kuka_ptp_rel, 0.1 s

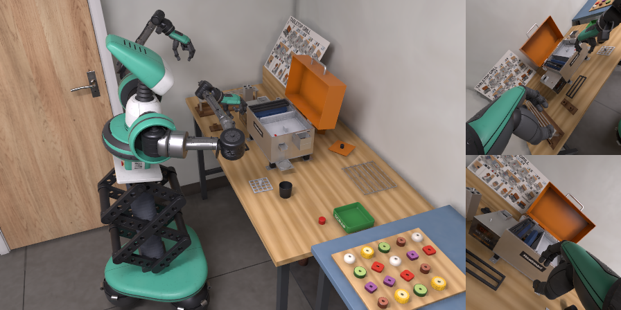R joints 96 26 -74 126 42 -102 81, 459 24 243, 25 2 -97, 96 10 25, 36, tips 15 21 125, 24 72 125, 7 72 125, -10 40 66, -21 39 59. L joints 134 99 -67 121 113 -104 11, 306 367 402, 0 0 -100, -94 34 0, 35, tips 15 -22 124, 24 -72 126, 6 -72 125, -10 -41 66, -22 -39 60. Torso joints 205. Base. Camera -44 -1654 1265, 22 78 -58, 95 -30 -4

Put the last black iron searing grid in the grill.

R: PTP_REL {A1 -0.62, A2 -3.96, A3 -1.83, A4 -4.04, A5 -2.64, A6 0.36, A7 1.26}
R: GRIP(35.5)
L: GRIP(35.4)
